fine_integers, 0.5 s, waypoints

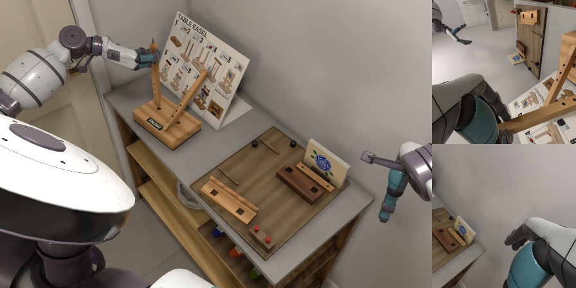R 577 -387 422, 0 0 -100, 100 0 0, 119, tips 21 -14 152, 30 130 154, 6 130 155. L 801 455 305, 92 -20 -35, 20 98 -2, 14, tips 21 -39 153, 30 -73 155, 6 -74 154. Base. Camera -28 -307 1129, 55 34 -76, 52 -86 0
57669,-38681,42193,22210,22213,-3,11900,2127,-1359,15190,2995,12959,15360,573,13026,15451,80121,45488,30519,1839,19236,-1594,1440,2116,-3898,15334,2977,-7310,15530,596,-7448,15439,0,0,0

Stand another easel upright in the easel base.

57570,-38717,42139,22218,22221,-4,11900,2125,-1353,15192,2996,12954,15362,572,13023,15453,80586,45938,29275,2078,19137,-1445,57,2474,-6196,14623,2914,-5651,14933,568,-6741,15127,-4,-3,-4
